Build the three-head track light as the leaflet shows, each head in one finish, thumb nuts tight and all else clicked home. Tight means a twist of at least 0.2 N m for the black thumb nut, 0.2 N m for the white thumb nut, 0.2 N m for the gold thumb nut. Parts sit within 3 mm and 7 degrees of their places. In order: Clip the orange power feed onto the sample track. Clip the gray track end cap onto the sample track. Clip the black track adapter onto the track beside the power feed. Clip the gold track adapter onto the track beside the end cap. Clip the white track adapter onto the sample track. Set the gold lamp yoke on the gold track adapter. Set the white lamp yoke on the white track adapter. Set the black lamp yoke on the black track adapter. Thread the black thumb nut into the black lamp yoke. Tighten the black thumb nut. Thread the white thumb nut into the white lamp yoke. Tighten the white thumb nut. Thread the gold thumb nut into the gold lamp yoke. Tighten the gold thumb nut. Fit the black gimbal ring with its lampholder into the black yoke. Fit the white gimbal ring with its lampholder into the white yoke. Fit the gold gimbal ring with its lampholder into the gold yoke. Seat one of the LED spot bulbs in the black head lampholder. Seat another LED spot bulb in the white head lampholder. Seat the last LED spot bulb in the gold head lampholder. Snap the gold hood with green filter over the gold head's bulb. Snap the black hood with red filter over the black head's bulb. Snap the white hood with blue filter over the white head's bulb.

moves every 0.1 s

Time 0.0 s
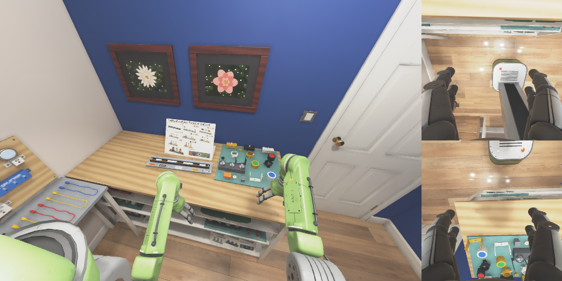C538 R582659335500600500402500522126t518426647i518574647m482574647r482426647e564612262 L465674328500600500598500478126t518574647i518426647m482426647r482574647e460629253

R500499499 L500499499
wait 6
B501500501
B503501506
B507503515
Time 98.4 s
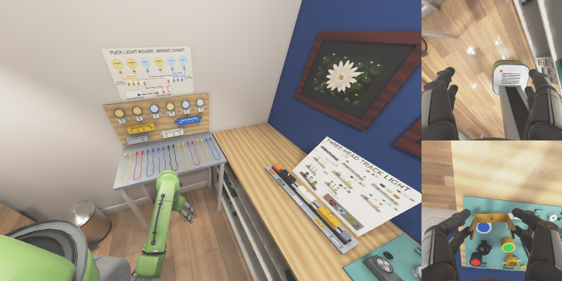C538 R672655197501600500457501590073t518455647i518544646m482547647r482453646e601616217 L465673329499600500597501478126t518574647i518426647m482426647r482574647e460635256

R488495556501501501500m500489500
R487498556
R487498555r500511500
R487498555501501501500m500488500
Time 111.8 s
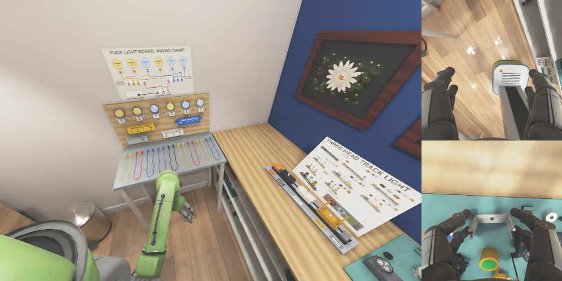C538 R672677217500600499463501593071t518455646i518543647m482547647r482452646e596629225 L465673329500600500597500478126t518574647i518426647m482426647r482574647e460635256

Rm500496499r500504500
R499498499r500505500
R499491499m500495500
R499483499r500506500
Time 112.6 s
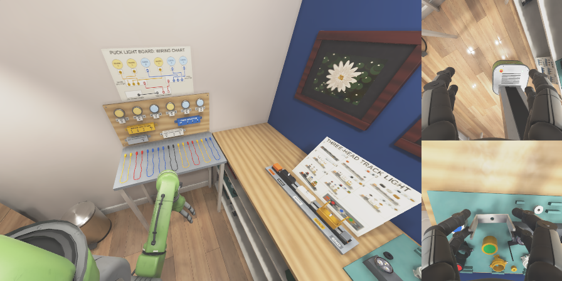C538 R672663217501600499463501593073t518455646i518544647m482547646r482453646e598622225 L465673329500600500597500478126t518574647i518426647m482426647r482574647e460635256

R499476500
Rm500492500
Rr500509500
hold
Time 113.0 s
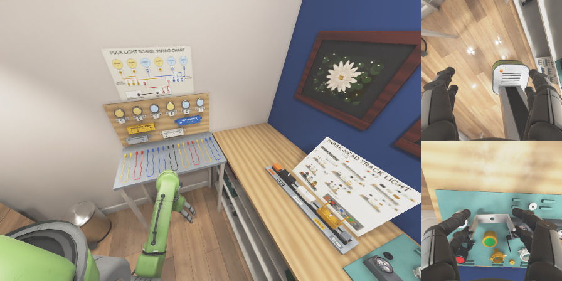C538 R672657217501600500463501593073t518455646i518544647m482547646r482453646e599618225 L465673329500600500597500478126t518574647i518426647m482426647r482574647e460635256

R499499499m500491500
Rr500509500
Rm500490501r500510500 B503501500
B512502500
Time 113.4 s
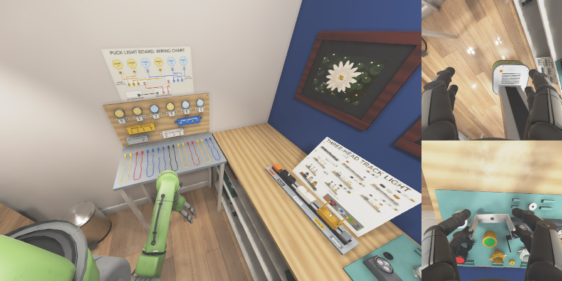C538 R672657218500600500463500593073t518455646i518544647m482547647r482453647e599618225 L465673329500600500597500478126t518574647i518426647m482426647r482574647e460635256

B525504501
Rm500489500r500511500 B537507501
B546509501
B552510501
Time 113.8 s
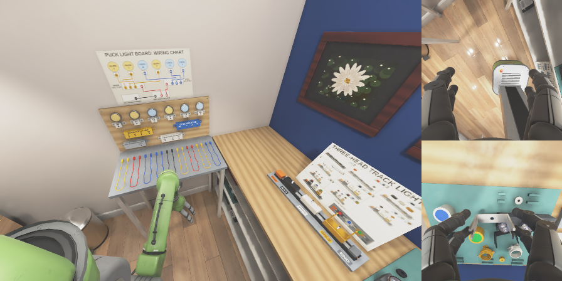C538 R672657218500600500463500593073t518455646i518544647m482547647r482453647e599618223 L465673330500600500597500478126t518574647i518426647m482426647r482574647e460635255

Rm500488499 B554509501
Rr500512500 B552509501
B545508501
Rm500488499 B536507501
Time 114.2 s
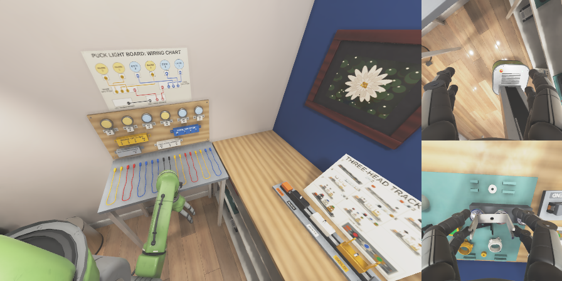C538 R672657216500600499463501593073t518455646i518544647m482546647r482453647e599618221 L465673328500600500597500478126t518574647i518426647m482426647r482574647e460634252

Rr500513499 B524504500
Rm500487499r500514499 B511502500
hold
Rr500514499
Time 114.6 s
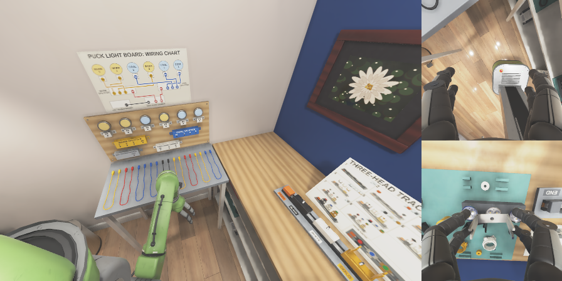C538 R672657216500600499463501593073t518455646i518544647m482546647r482453647e599618224 L465673328500600500597500478126t518574647i518426647m482426647r482574647e460634254

hold
Rr500515498
Rm500486498
hold
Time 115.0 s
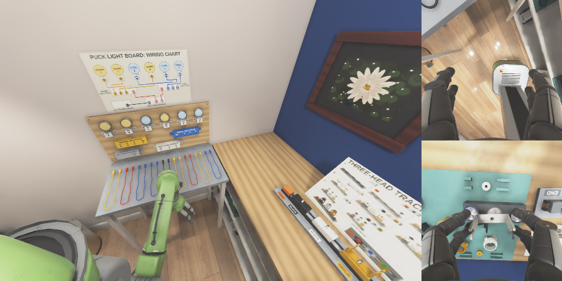C538 R672657217500600499463501593073t518455646i518544647m482547646r482454646e599618225 L465673329500600500597500478126t518574647i518426647m482426647r482574647e460635256

Rr500515499
Rm500485499
hold
Rr500516499
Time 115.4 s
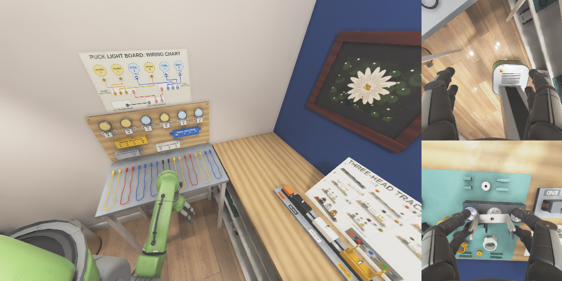C538 R672657217500600500463501593073t518455646i518544647m482547646r482454646e599618225 L465673329500600500597500478126t518574647i518426647m482426647r482574647e460635256

Rm500484499
hold
R499498501
R498494508m500483499r500517499
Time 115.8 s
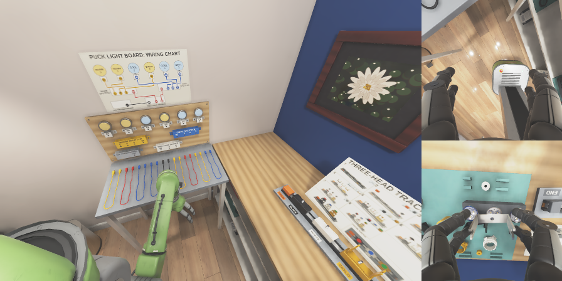C538 R672656218500600499463501593073t518455646i518544647m482547646r482454646e599618225 L465673329500600500597500478126t518574647i518426647m482426647r482574647e460635256

R497489517e498490507 Le500501500
R496485528
R495483537
R494483545m500482499r500518499
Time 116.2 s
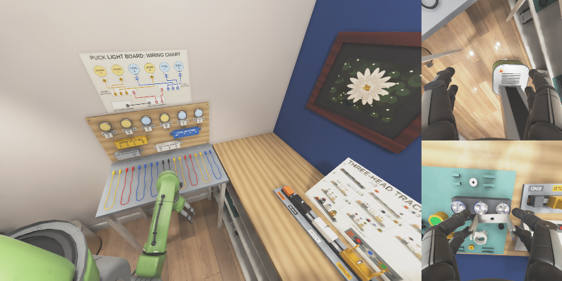C538 R671651231501600499463501593073t518455646i518544647m482546646r482454646e598615229 L465674329500600500597500478126t518574647i518426647m482426647r482574647e460636256

R493481550
R492480552
R490481552
R488483553m500481499r500519499
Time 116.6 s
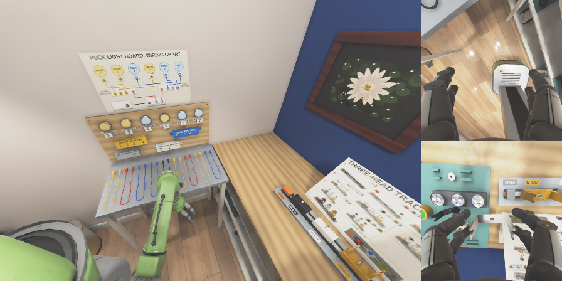C538 R667644253501600499463501593073t518455646i518544647m482546646r482454646e597610237 L465674329499600500597501478126t518574647i518426647m482426647r482574647e460636256

R487487553
R485492553
R482496553m500481499
R479498552r500520498
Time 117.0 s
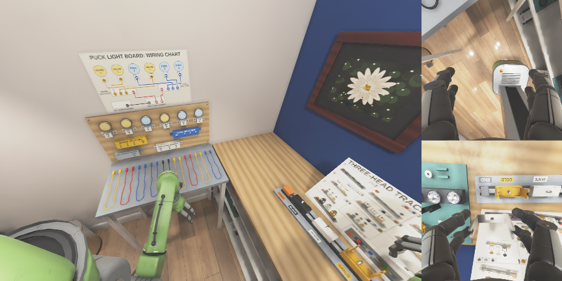C538 R661641276501600499463501593073t518455646i518544647m482546647r482454647e596607246 L465674329499600500597501478126t518574647i518426647m482426647r482574647e460636256

R477498551
R474498549501501500500m500480499
R471499547r500521498
R466500544
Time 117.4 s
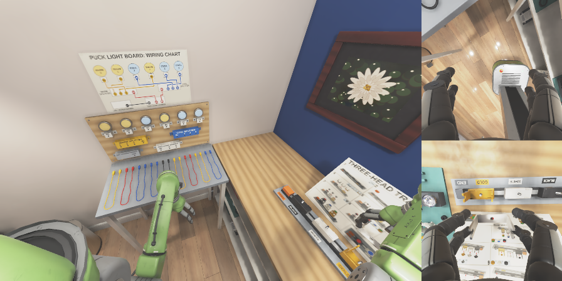C538 R650641297501600499464501593073t518455646i518544647m482546647r482454647e592606254 L465674329500600500597501478126t518574647i518426647m482426647r482574647e460635255

R462500540
R463504532
R468511523
R476521514m500479498r500522498
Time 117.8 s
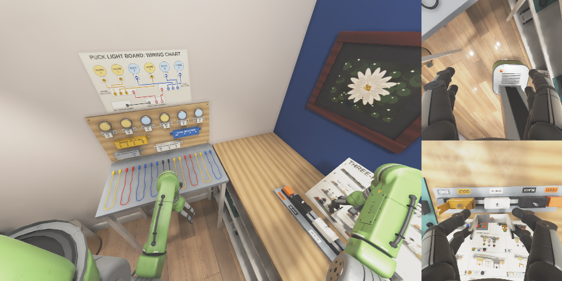C538 R636645309501600499464501593073t518455646i518544647m482546647r482454647e586609258 L466674328500600500597500478126t518574647i518426647m482426647r482574647e460635255

R483527508
R489527504
R494521502
R497511500r500523498
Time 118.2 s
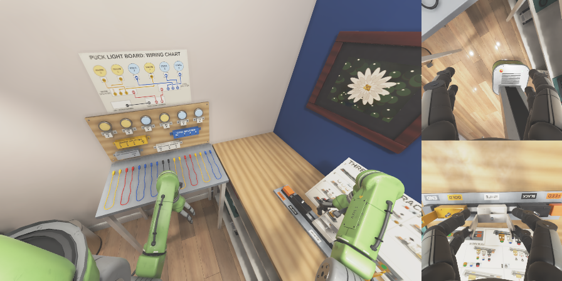C538 R632655312500600499464501593073t518455646i518544647m482546647r482454647e583618258 L465674328500600500597500478126t518574647i518426647m482426647r482574647e460635255

hold
Rm500478497
Rr500523497
hold
hold
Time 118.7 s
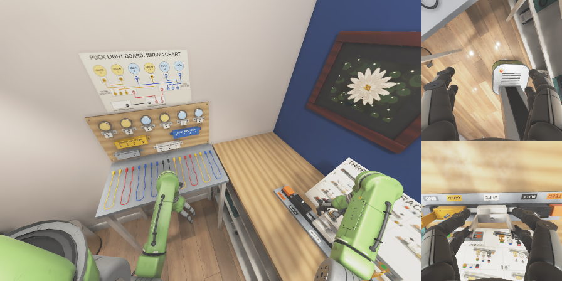C538 R632655311500600499464501593073t518455646i518544647m482546647r482454647e583619258 L465674328500600500597500478126t518574647i518426647m482426647r482574647e460635255

R501502499500500501500r500524497
R501504499
R501504499
R500504499m500477497e499500500
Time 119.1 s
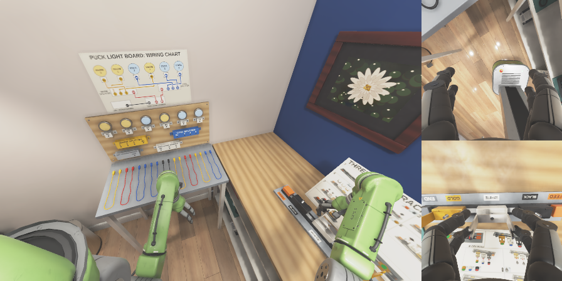C538 R633657311499600499464500593073t518455646i518544647m482546647r482454647e584620258 L465674328500600500597500478126t518574647i518426647m482426647r482574647e460635255

R499505499e498500499
R499506499e498501499
R499504499r500525496
Rm500477496
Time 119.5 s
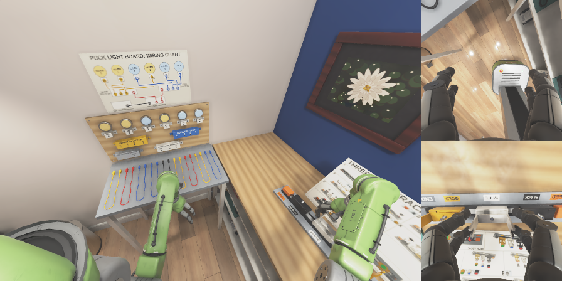C538 R633660312499600499464500593073t518455646i518544647m482546647r482454647e583621258 L465674328500600500597500478126t518574647i518426647m482426647r482574647e460636255

hold
hold
R499504499
R499509499m500476497r500525496
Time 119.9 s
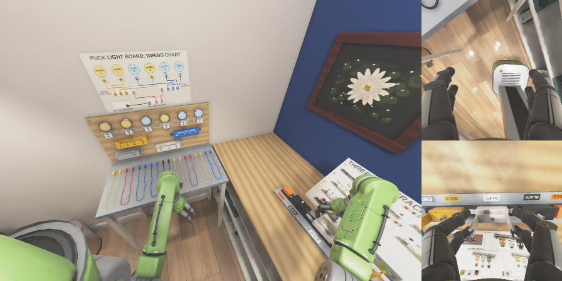C538 R633661311500600499464500593073t518455646i518544647m482546646r482454647e583621258 L465674328500600500597500478126t518574647i518426647m482426647r482574647e460636255

R499509499e498502499 Le500501501
R499505499m500475497e499499499
R499502499e499500500
Re500501501
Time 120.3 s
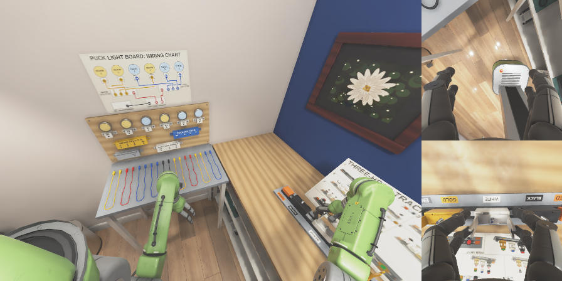C538 R633664311500600499464501593073t518455646i518544647m482546646r482454646e583622257 L465675328500600500597500478126t518574647i518426647m482426647r482574647e460636255

hold
Rm500474497r500526496
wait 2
Rt500494500i500506500m500479499r500520498
Rt500490500i500511499m500485500r500515500
R500500499500500500500m500486501r500513500
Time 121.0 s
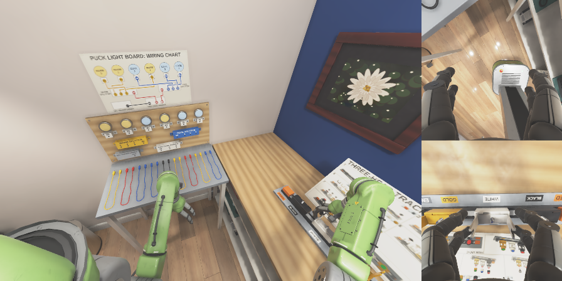C538 R633664311500600499464501593088t518448647i518551647m482547647r482454647e583622257 L466675329500600500597500478126t518574647i518426647m482426647r482574647e460636255

Rm500487501r500511501
Ri500502500m500488501r500509501
R499500499m500490501r500508501
Rm500491500r500506500
Rm500493500r500505500
Rm500495500r500503500
Rm500496500r500502500
Rm500498500r500500501
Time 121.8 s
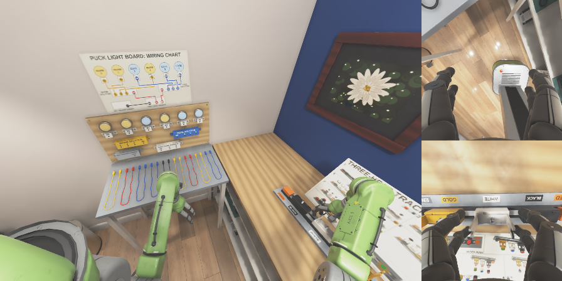C538 R633664312500600499464501593094t518445646i518555646m482548648r482453647e583622258 L466675329500600500597500478126t518574647i518426647m482426647r482574647e460636255

Rm500499499r500499500
Rm500500499r500498500
Rm500502500r500498500
Rm500503500r500496500
Rm500505500r500495499
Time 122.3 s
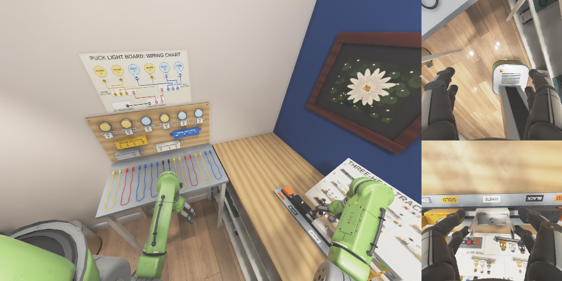C538 R633664311500600499464501593094t518445646i518555646m482550647r482449648e583622257 L465675328500600500597500478126t518574647i518426647m482426647r482574647e460636255

Rm500505499
hold
Rm500503500
hold
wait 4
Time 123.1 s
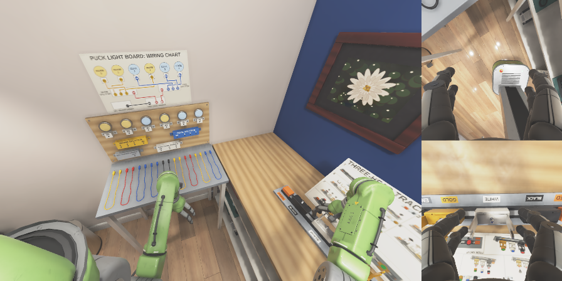C538 R633664311500600499464501593094t518445646i518555646m482555647r482445647e583622257 L465675328500600500597500478126t518574647i518426647m482426647r482574647e460636255

R500494499
R500484499
R501475496
R504472491
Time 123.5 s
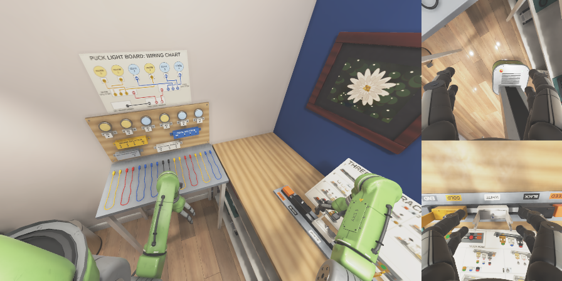C538 R633657311500600499464501593094t518445646i518555646m482555647r482445647e583619257 L465675328500600500597500478126t518574647i518426647m482426647r482574647e460636255

R511477481500499500500
R519486469500497500500
R527494460500497500500
R531497454500497500500
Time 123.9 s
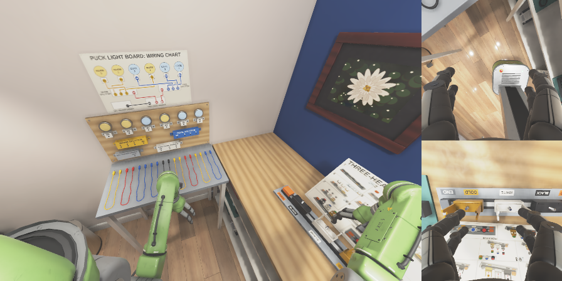C538 R642651297500600500461500592094t518445646i518555646m482555647r482445647e585614253 L466675328500600500597500478126t518574647i518426647m482426647r482574647e460636255

R532499452499497500500
R531500452499497500500
R531499453500496500500
R531499453500496500500
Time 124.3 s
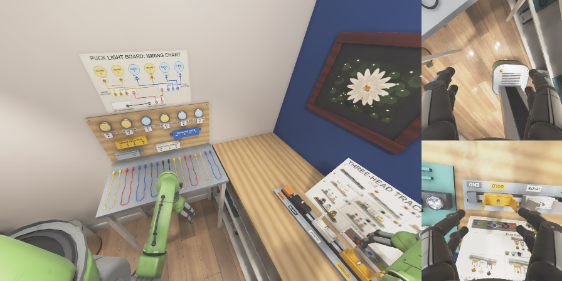C538 R656652277499600500456499590094t518445646i518555646m482555647r482445647e590612246 L465675329500600500597500478126t518574647i518426647m482426647r482574647e460636256

R531500452499496499500
R531500452499496499500
R531502453500496499500
R531506453500496499500
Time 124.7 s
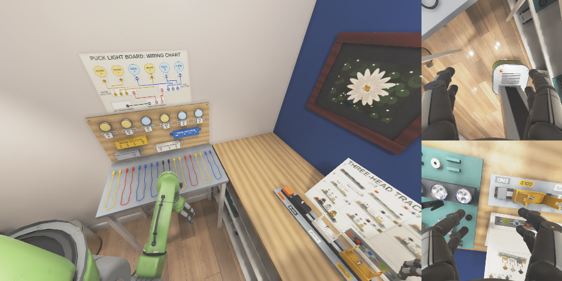C538 R669653258499600500451499587094t518445646i518555646m482555647r482445647e597611240 L465675329500600500597500478126t518574647i518426647m482426647r482574647e460636256

R530511453500496499500
R530513454499496499500
R530513454499496499500
R530513454500497499500
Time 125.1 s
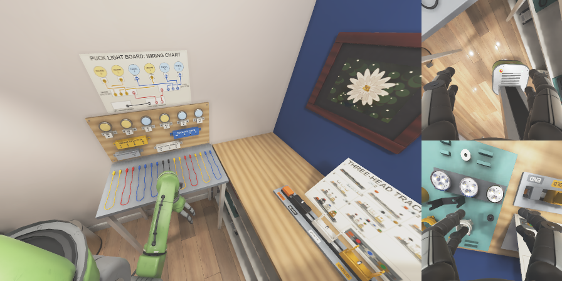C538 R682658238499600500446499584094t518445646i518555646m482555647r482445647e606610234 L465675329500600500597500478126t518574647i518426647m482426647r482574647e460636256

R530513454500497499500
R529513456500497498500
R526512460500497498500
R522511465
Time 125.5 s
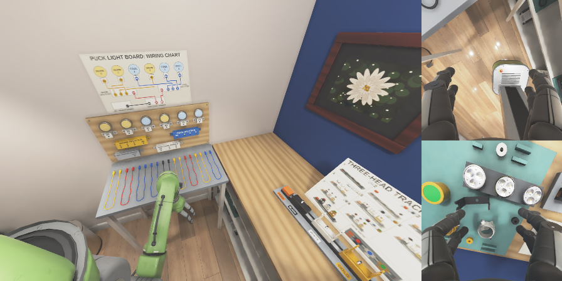C538 R694664221498600501442499581094t518445646i518555646m482555647r482445647e617608226 L465675329500600500597500478126t518574647i518426647m482426647r482574647e460636256

R518510473500499499500
R513509481500499499500
R508506488499499498500
hold
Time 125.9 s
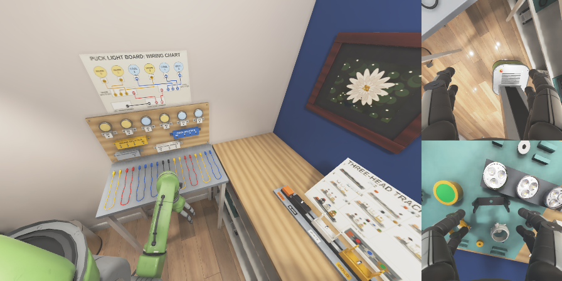C538 R699668213499600500441499581094t518445646i518555646m482555647r482445647e623605222 L465675329500600500597500478126t518574647i518426647m482426647r482574647e459636256

hold
hold
hold
R499500500
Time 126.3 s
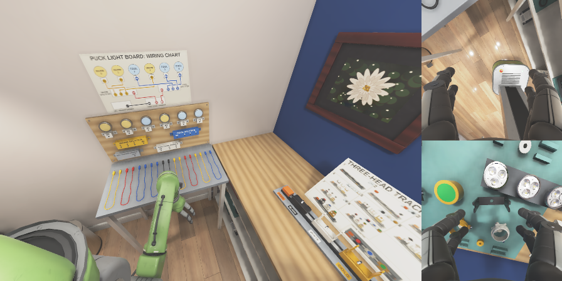C538 R700668213500600500441500581094t518445646i518555646m482555647r482445647e623606222 L465675329500600500597500478126t518574647i518426647m482426647r482574647e460636256

hold
hold
R499499500
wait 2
R498505499
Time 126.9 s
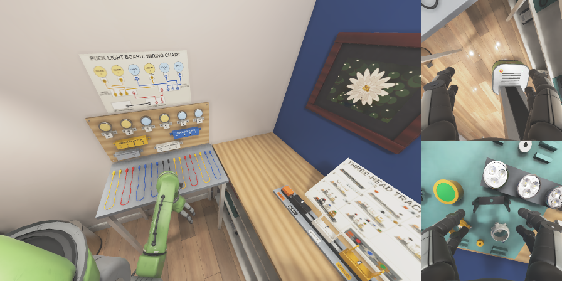C538 R700668214500600500441500581094t518445646i518555646m482555647r482445647e623606222 L465675329500600500597500478126t518574647i518426647m482426647r482574647e460636256

R498511499
R498514499
R499513499
R499514500
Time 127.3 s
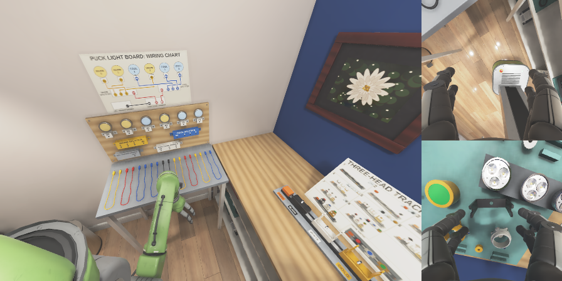C538 R699674213500600500441500581094t518445646i518555646m482555647r482445647e623608222 L465675329500600500597500478126t518574647i518426647m482426647r482574647e460636256

R499513500
R499510499
R499506499
R499503499
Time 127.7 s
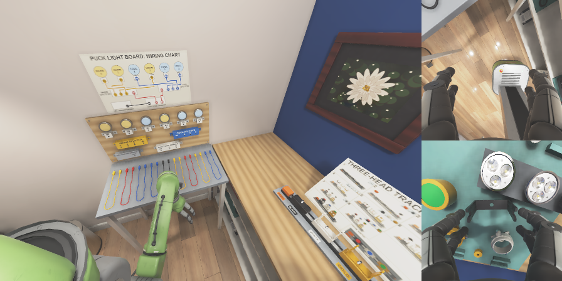C538 R700679213500600500441500581094t518445646i518555646m482555647r482445647e623609222 L465675329500600500597500478126t518574647i518426647m482426647r482574647e460636256

hold
R498499500
hold
hold
Rt500504500i500497500m500498500r500503500
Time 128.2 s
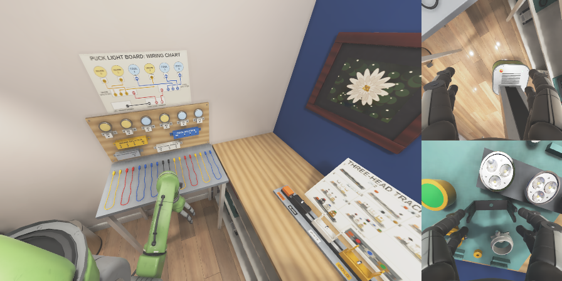C538 R699679214500600500441500581093t518445646i518555646m482555647r482446647e623610222 L465675329500600500597500478126t518574647i518426647m482426647r482574647e460636256

R499499499t500506500i500494500m500492500r500505500
Rm500490500r500505500
Ri500494500m500496500r500505500
Ri500495500m500496500r500505500
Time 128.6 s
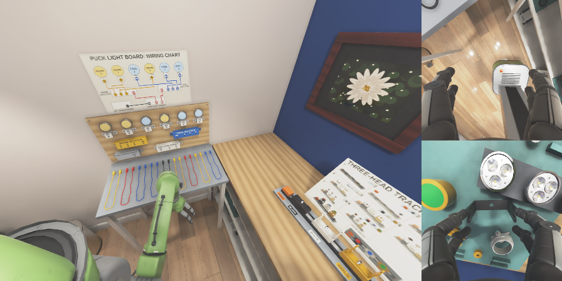C538 R699679214500600500441500581081t518451646i518548646m482547647r482451646e623609222 L465675329500600500597500478126t518574647i518426647m482426647r482574647e460636256

Rt500501500r500504500
Rt500503500i500499500
Rt500504500
Rt500504500i500491500m500492500r500508500
Rt500509500i500482499m500484499r500516499
